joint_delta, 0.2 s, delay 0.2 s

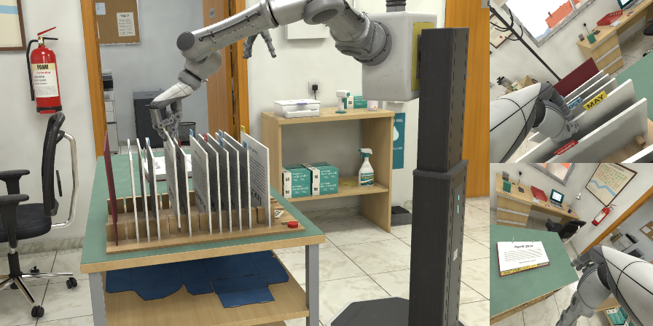R joints 101 32 -61 96 -111 99 -98, 558 77 1283, 0 0 -100, 100 0 0, 104, tips 9 -10 133, 25 112 135, 7 113 135, -11 113 131. L joints 95 122 -120 90 -101 39 -135, 402 757 1092, 0 0 -100, -65 -76 0, 0, tips 17 -43 134, 18 -58 135, 7 -48 73, -11 -44 64. Torso joints 830. Base. Camera -584 1764 1333, 57 -79 -23, -81 -58 -3

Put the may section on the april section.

R499500499498499499498500 L506459598530477616561500t504468483i507532482m500499495r500499497 B500500500
